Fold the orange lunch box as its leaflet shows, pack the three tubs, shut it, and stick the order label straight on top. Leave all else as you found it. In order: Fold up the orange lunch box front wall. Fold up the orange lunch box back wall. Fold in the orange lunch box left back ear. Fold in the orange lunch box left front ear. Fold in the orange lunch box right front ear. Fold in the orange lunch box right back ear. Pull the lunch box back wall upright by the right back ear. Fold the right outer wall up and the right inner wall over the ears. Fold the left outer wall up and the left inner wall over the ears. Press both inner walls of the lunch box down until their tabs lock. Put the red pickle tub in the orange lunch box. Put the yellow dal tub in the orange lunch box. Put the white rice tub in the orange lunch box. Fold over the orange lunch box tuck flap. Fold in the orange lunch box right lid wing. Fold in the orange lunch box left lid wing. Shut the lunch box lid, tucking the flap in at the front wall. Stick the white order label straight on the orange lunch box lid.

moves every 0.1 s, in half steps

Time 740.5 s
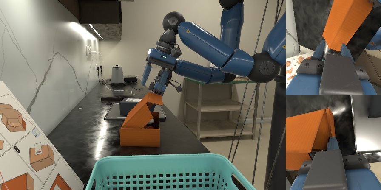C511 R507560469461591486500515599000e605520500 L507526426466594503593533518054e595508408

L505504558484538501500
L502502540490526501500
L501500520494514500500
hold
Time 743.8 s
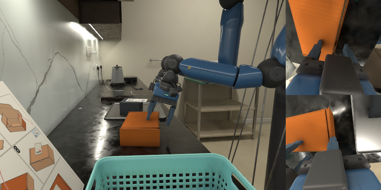C511 R507560469461591486500515599000e605520500 L514562436473596502596527494071e605513409

L500514500
L500510500
hold
hold
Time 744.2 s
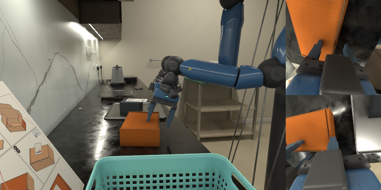C511 R507560469461591486500515599000e605520500 L514563435473596502596527494071e605513409

R500488500 L500484500
R500466502504498498500 L500460498500496496500
R497462512518490503500 L496450494506480496500
R501476524536480504500 L497458486510462495500
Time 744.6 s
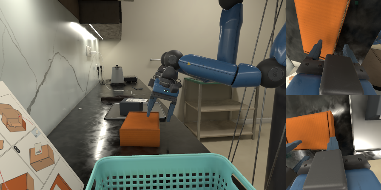C511 R507555470462592490496509600000e604520499 L514557435475597502597525501070e604513409

R502488534542476504500 L497472474512456495500
R502494540544476504500 L496484462512454495500
R502498542544476504500 L494492456512454495500
R500498542542476504500 L493496454512454495500
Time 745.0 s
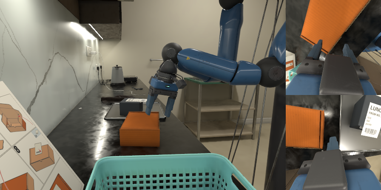C511 R507553478459591510480480596000e604520499 L513553428478597503592520532070e602512406

R500498544542476504500 L493496454514454495500
R500498544544476504500 L493496452512454495500
R502498542544476504500 L493494452512454495500
R502496542542476504540 L493494452512454497470
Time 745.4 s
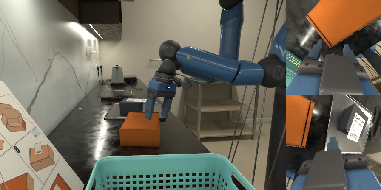C511 R507552488452581533463447576000e608520501 L511552416481598506573511568070e600511402

R500496542542476504500 L493496452512454497500
R500496540544474506500 L493496452512454495500
R500496540542474506500 L493496454512454495500
R500496540542476504500 L493496454512454495500
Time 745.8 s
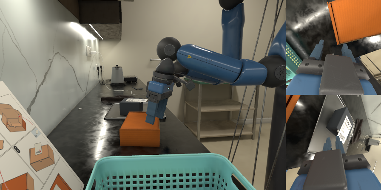C511 R507551498441566546453425547025e614520504 L509551406481598508544501590055e598511398

R500494540542478504500 L493494452512454495500
R500494538542476506500 L493494454512456497500
R500496530534480506500 L494496464510464497500
R501498520524486503500 L495498474506474496500
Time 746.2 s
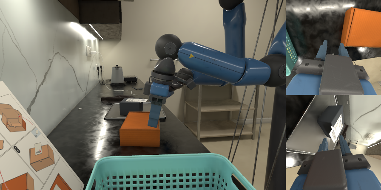C511 R507550506431549553450414514040e621519507 L507550396482598511513491599040e596510394

R499498510512494501500 L497498486
L498500496500496500500
L500500500
hold
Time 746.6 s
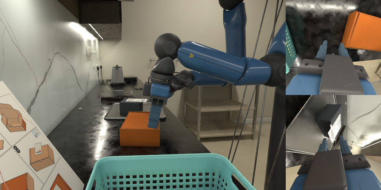C511 R507550507429546553450414508040e622518507 L507550394482598511507490599040e595509394

hold
hold
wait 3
R492506508 L502498500
R479512517502500500500
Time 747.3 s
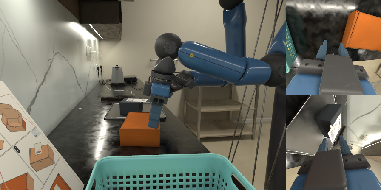C511 R506551508429546553450414508040e622518507 L507549394482598511507490599040e596509394

R471518522 L500500500
R467522524
R471520520500500502500
R481512515500500502492
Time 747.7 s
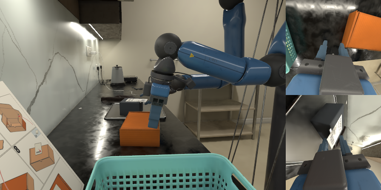C511 R499556513429545554451413507040e618519504 L507550394482598511507490599040e596509394

R494496508
R504484502
R506488498
R504496498
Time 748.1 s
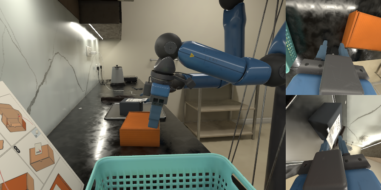C511 R499554513429545554451413507032e618519503 L507549394482598511507490599040e596509394

hold
R498500500500500500468
hold
hold
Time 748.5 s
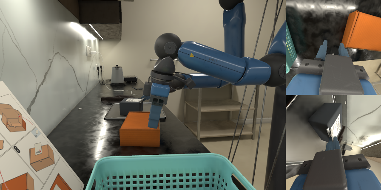C511 R499554513429545554451413507000e618519503 L507550394482598511507490599040e596509394

R502498500
hold
hold
hold
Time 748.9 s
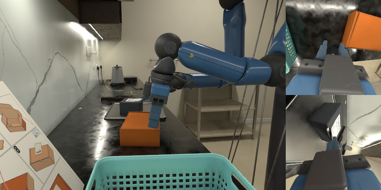C511 R499554513429545554451413507000e618519503 L507550394482598511507490599040e596509394

R496488502
R492474502
R484464503
R478462505
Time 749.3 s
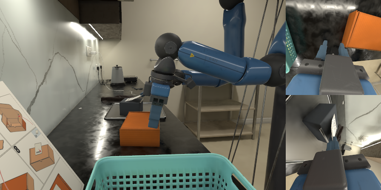C511 R497548514429545554451413507000e616519503 L507550394482598511507490599040e596509394

R474460505
R474458503
R480456503
R488456503
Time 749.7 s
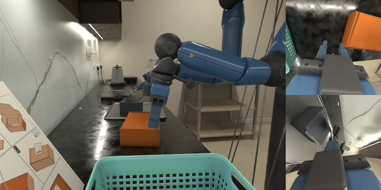C511 R492538514429545554451413507000e611520501 L507550394482598511507490599040e596509394

R494462502
R498472500
R500486500
hold
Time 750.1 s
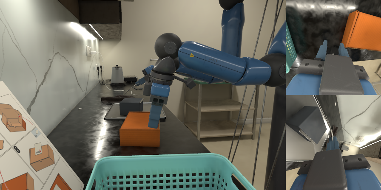C511 R491534515429545554451413507000e610520501 L507550394482598511507490599040e596509394

hold
R504500472
R507500442500498498500
R509500418500496496500
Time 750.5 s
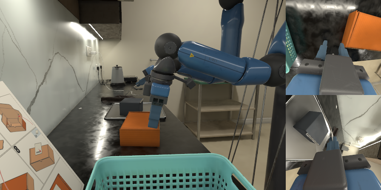C511 R492534508429545553450414507000e609520501 L507550394482598511507490599040e596509394

R511500402500496494500
R512502395500496494500
R512502395498496494500
R512502395498496494500
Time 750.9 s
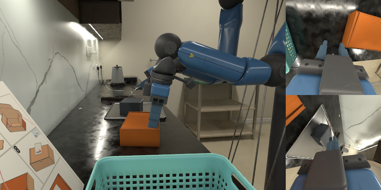C511 R495534483429549551446416505000e603520498 L507550394482598511507490599040e596509394

R512502395498496494500
R512502396
R510502394500496496500
R510502394500496494500
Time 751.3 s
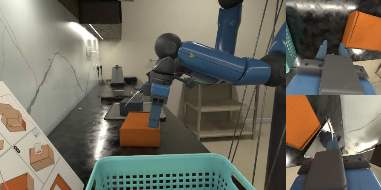C511 R497534459429551549444418504000e594519489 L507550394482598511507490599040e596509394

R512500398498496494500
R511500418498496494500
R507500444
R504500470
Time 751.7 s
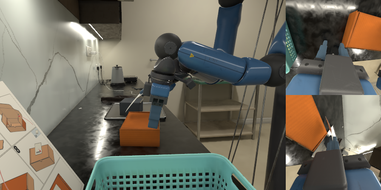C511 R499534443430553548441419503000e589516478 L507550394482598511507490599040e596509394

hold
hold
hold
hold
hold
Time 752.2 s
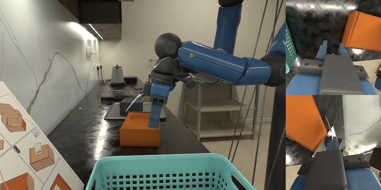C511 R499534443430553547441419503000e589515477 L507550394482598511507490599040e596509394

R500510500
R500520500
R500530500498500498500
R502534500
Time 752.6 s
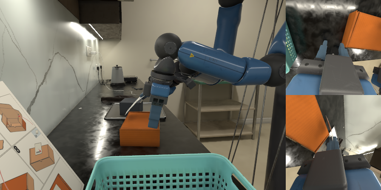C511 R499539443430554547440420504000e589515478 L507550394482598511507490599040e596509394

R512532499
R522526497
R526526499
R524528499
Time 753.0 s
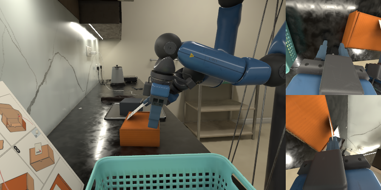C511 R503545443430554547440420504000e591516479 L507550394482598511507490599040e596509394

R520532499
R516534499
R512536499
R508536498
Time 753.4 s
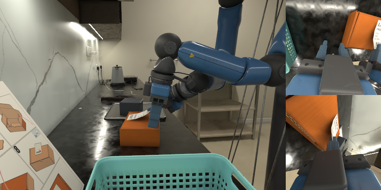C511 R506553442430554547440420504000e593517480 L507550394482598511507490599040e596509394

R506528500
R502516500
R500508500
hold
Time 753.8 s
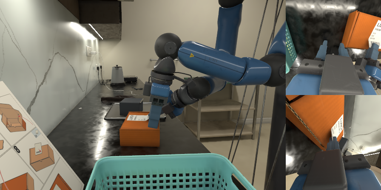C511 R507557442430554547440420504000e593517480 L507550394482598511507490599040e596509394

hold
hold
R500494500500500500513
R500492500
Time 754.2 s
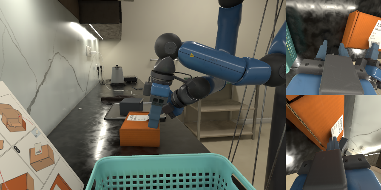C511 R507557442430554547440420504000e593517480 L507550394482598511507490599040e596509394

R502494500
R504496500
R512490501
R524484499
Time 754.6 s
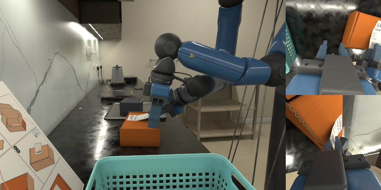C511 R507556442430554547440420504013e593517481 L507550394482598511507490599040e596509394

R532482498
R530484500498502500487
R508486508486508495500
R485490517473514488500
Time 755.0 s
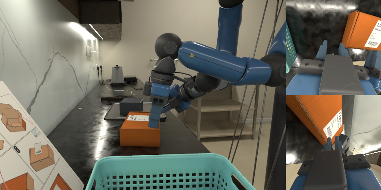C511 R513552442431556546440420506013e595518483 L507550394482598511507490599040e596509394

R473498519465518484500
R471508512465520484500
R476520505469518486500
R480528499473516488500
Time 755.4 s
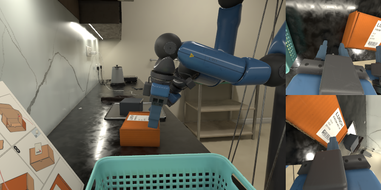C511 R507554446446575537434434537000e592517483 L507550394482598511507490599040e596509394

R490534497482510493500
R498534500
R500520502
hold
